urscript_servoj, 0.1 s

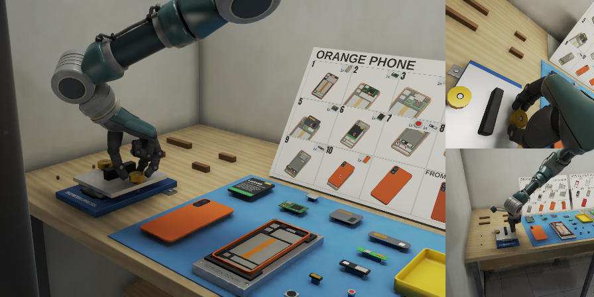R joints 25 60 -66 101 25 -90 138, 378 -377 55, 0 1 -100, 3 -100 -1, 26, tips 15 28 124, 23 66 125, 5 73 126, -10 43 56, -22 41 51. Torso joints 892. Base. Camera -471 23 409, 77 -55 -31, -58 -81 1
servoj([0.4280, 1.0505, -1.1478, 1.7645, 0.4429, -1.5648, 2.4154])
rq_move(185)
set_thumb([0.015, 0.028, 0.124])
set_index([0.023, 0.066, 0.125])
set_middle([0.005, 0.073, 0.126])
set_ring([-0.010, 0.043, 0.056])
set_little([-0.022, 0.041, 0.051])
set_torso([0.892])
set_base([0.000, 0.000, 0.0000])

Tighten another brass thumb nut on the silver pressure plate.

rq_move(161)
set_thumb([0.015, 0.023, 0.124])
set_index([0.023, 0.072, 0.125])
set_middle([0.006, 0.074, 0.125])
set_ring([-0.010, 0.041, 0.061])
set_little([-0.021, 0.039, 0.055])
set_base([0.000, 0.000, -0.0007])
